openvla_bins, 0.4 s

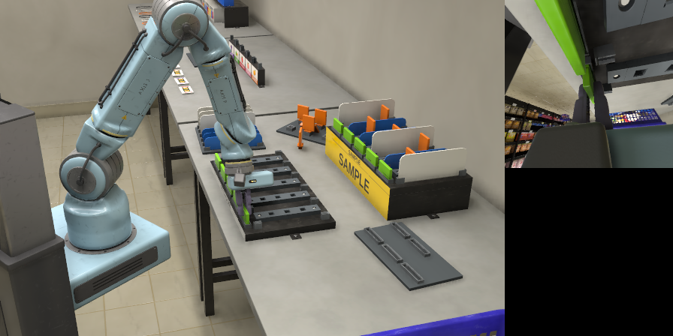R -22 101 1468, 9 99 10, 97 -12 23, 7. Base. Camera 765, -1 -91 -42

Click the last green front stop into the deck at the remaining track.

128 129 128 128 128 128 70 128 128 128
